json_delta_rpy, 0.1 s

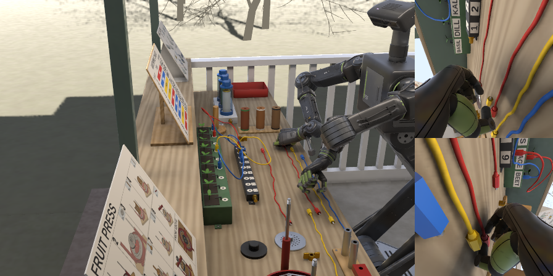R 364 -306 1, 1 -74 -67, 100 -1 3, 8, tips 16 31 106, 18 64 107, 7 43 74, -10 40 66, -21 40 60. L 360 211 38, 1 74 -67, -100 1 -1, 12, tips 17 -28 106, 17 -66 108, 6 -43 74, -10 -40 66, -22 -39 60. Base. Camera 814 1608 886, -4 -92 -40, -100 5 -2

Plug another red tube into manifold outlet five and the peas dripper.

{"right": {"grip": 0.04, "index": {"index_x": 1.1, "index_y": -1.2, "index_z": -0.2}}}
